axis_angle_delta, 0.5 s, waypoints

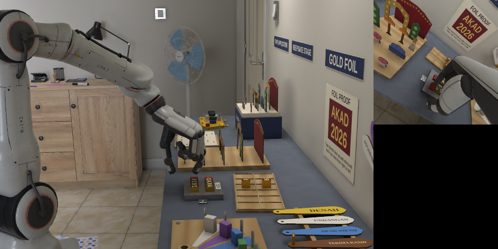R 503 215 862, -4 1 -100, 94 -35 -4, 27, tips 21 33 177, 21 101 178, 9 61 105, -14 56 92, -30 56 84. Base. Camera 86 -990 1298, 33 92 -23, 94 -34 -3

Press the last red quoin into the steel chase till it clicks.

position: -0.5 0.1 -0.5; rotation: 0.38 0.78 0.50 0.5; gripper: 2.6; thumb: 0.0 0.0 0.0; index: -0.1 -0.1 0.0; middle: 0.0 0.0 0.1; ring: 0.0 0.0 0.1; little: 0.1 0.0 0.0
base: 0.0 0.0 0.0
